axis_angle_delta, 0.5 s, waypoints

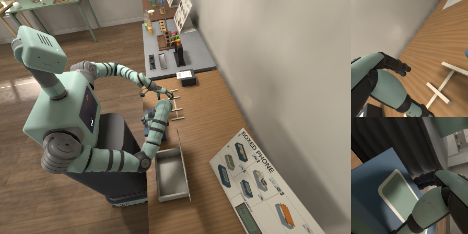R 336 58 898, 2 30 -96, -100 10 1, 81, tips 12 -16 100, 18 91 103, 4 89 106. L 442 217 907, 20 -5 -98, -95 25 -21, 78, tips 12 6 105, 18 -84 106, 4 -85 105. Base. Camera 452 -545 1692, 3 61 -79, 98 -16 -9

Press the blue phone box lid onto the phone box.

right position: 1.9 0.7 -2.1; rotation: 0.15 -0.11 0.98 5.3; gripper: 7.8; thumb: 0.0 0.4 0.1; index: 0.0 -0.5 0.2; middle: 0.0 -0.5 0.1
left position: 0.0 -0.1 0.0; gripper: 7.7; thumb: 0.0 0.0 0.1; index: 0.0 0.0 0.0; middle: 0.0 -0.1 0.0
base: 0.0 0.0 0.0
